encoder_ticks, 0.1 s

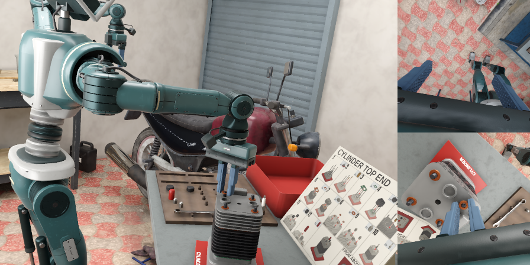R joints 82 112 -84 98 -87 88 -37, 239 -614 202, 0 0 -100, -40 92 0, 17. L joints -9 120 26 113 123 -91 32, 356 348 372, 0 0 -100, 0 -100 0, 110. Torso joints 490. Base. Camera -396 -1345 592, 57 78 -26, 82 -56 12
2978,3325,1090,3168,1056,3045,1625,17,1942,3410,2344,3329,3444,1008,2417,110,490,0,0,2048

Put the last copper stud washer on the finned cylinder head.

2976,3325,1085,3168,1056,3039,1625,0,1942,3410,2344,3329,3444,1008,2417,110,490,0,0,2048
